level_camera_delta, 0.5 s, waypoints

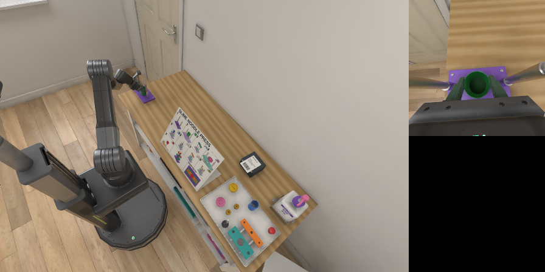R -341 1101 1134, 47 81 35, 61 0 -80, 55. Base. Camera 1928, 9 83 55, 99 -11 0

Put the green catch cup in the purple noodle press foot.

R500499499500501500515 B500500500
